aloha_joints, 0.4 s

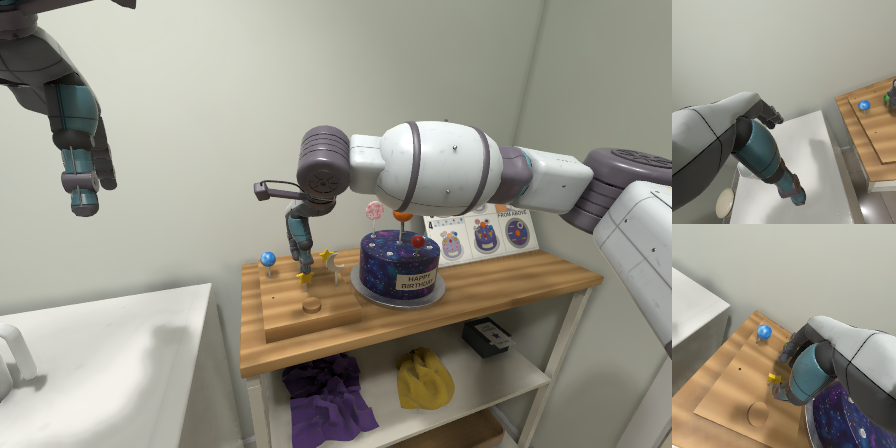R joints -33 117 82 120 68 -84 73, 718 -285 122, 0 -1 -100, 96 -27 0, 40, tips 21 28 153, 30 88 154, 5 89 155. L joints 150 33 -77 106 81 -99 72, 694 14 323, 0 0 -100, -100 0 0, 119, tips 21 14 152, 30 -130 154, 6 -130 154. Torso joints 288. Camera 252 -53 397, 77 -53 -35, -57 -82 0
[2.614, 0.568, -1.344, 1.857, 1.415, -1.722, 1.255, 1.00, 0.021, 0.014, 0.152, 0.030, -0.130, 0.154, 0.006, -0.130, 0.154, -0.571, 2.044, 1.423, 2.094, 1.191, -1.459, 1.278, 0.33, 0.021, 0.028, 0.153, 0.030, 0.088, 0.154, 0.005, 0.089, 0.155, 0.288]

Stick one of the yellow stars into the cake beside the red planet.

[2.614, 0.568, -1.344, 1.856, 1.415, -1.722, 1.255, 1.00, 0.021, 0.014, 0.152, 0.030, -0.130, 0.154, 0.006, -0.130, 0.154, -0.584, 2.040, 1.407, 2.097, 1.177, -1.443, 1.293, 0.27, 0.021, 0.034, 0.153, 0.030, 0.083, 0.154, 0.005, 0.083, 0.155, 0.288]
